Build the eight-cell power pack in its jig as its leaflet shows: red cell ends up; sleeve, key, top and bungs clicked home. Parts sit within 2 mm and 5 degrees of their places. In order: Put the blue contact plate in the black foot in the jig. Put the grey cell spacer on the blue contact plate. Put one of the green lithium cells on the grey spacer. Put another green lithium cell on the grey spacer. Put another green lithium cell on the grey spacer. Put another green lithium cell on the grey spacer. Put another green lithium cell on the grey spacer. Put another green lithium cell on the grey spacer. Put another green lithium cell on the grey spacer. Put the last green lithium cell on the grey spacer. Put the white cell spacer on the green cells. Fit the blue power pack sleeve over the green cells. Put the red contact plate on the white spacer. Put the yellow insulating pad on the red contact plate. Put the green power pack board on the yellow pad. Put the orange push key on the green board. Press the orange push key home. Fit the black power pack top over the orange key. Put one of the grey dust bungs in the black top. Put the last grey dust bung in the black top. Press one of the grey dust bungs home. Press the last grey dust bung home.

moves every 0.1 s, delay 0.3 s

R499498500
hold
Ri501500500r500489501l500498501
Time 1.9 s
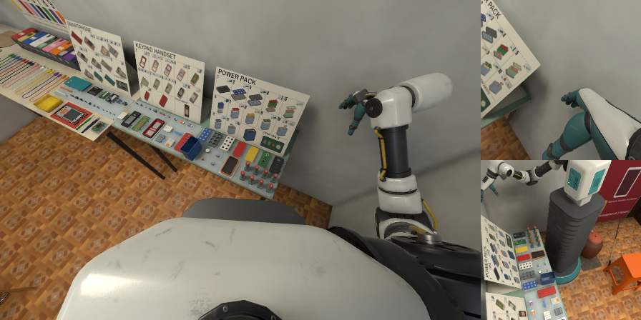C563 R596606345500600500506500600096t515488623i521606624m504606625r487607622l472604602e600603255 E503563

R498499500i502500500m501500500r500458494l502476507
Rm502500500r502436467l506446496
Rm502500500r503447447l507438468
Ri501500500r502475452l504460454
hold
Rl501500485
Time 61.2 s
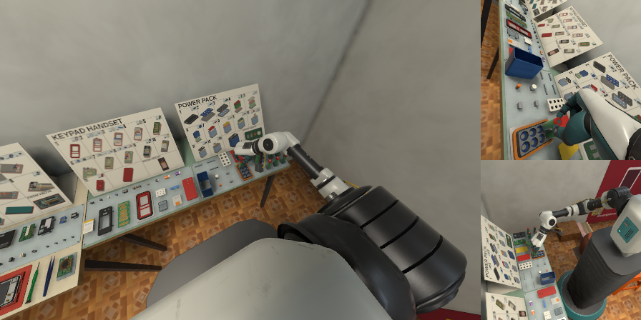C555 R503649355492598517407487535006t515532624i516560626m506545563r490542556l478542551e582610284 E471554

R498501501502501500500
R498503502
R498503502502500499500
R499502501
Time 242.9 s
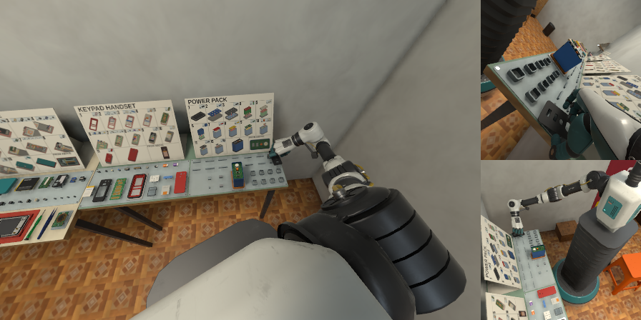C555 R548668372480596517405486471035t515512611i515581612m506543575r490540566l479539560e577601302 E471554

R500498499t501505495i501495495
R500499499
R499500499
R499501499t500504498i500497499
R499500499t500505500i500495500
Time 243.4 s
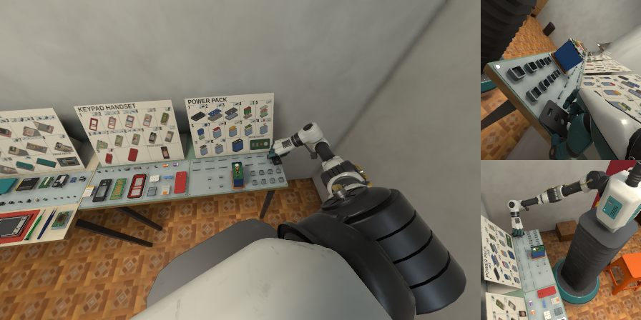C555 R548669372480596517405486471034t515513611i515580611m506543575r490540566l479539560e577601302 E471554

Rt500503500i500500501
Ri500497499m500500499r500500499l500500499
Rt501503499i501496498m500500497r500500497l500500497
Ri501495498
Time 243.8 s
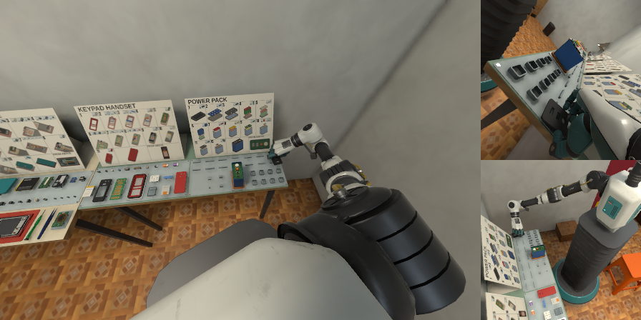C555 R548670373480596517405486471027t516518606i516576608m506543575r490540566l479539560e576601303 E471554

Rm500500497r500500497
R499497498t500503500m500500497r500500497l501500498
R499495498m500500497l501501498
R500490499m500500497r500500497l500501498
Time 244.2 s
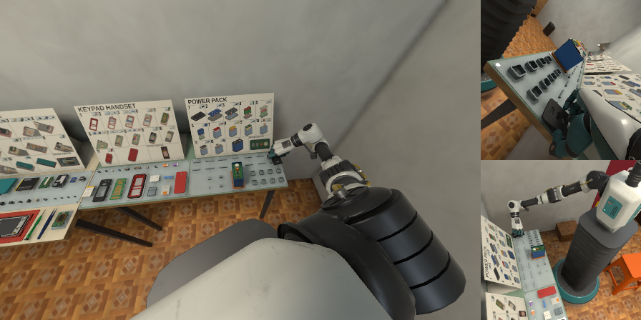C555 R548670373480596517405486471026t516519606i516576608m506543572r490540564l479540558e576601303 E471554

R499487498m500500497r500500497l500500498
R492485494499501499500
R482485487t500504499m500500497r499501498l500500498
R470481481499503498500
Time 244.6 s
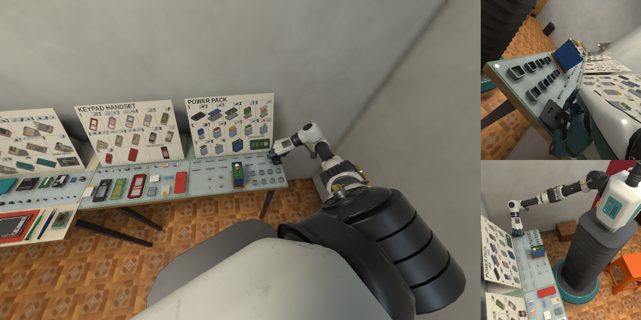C555 R548669373480596517405486471026t516519607i516575607m506543569r491540561l479540555e577601302 E471554

R462477475498504498500
R457474472498504498500
R456473471498504498500m500501499r500502499l500501499
R455474471498504498500
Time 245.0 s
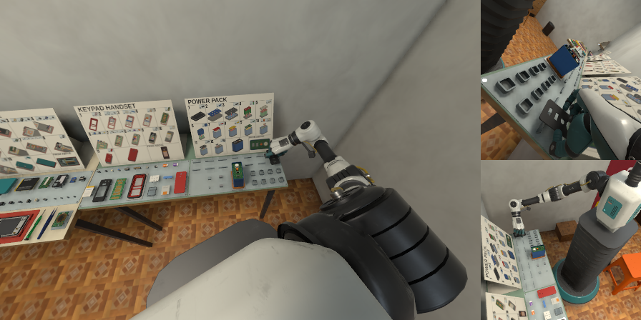C555 R542664369482597517405487473026t516519607i516575607m506544565r490541558l479540553e582602297 E471554

R455474471498504498500
R455477471497504498500
R454480471497504498500
R454486471497505498500
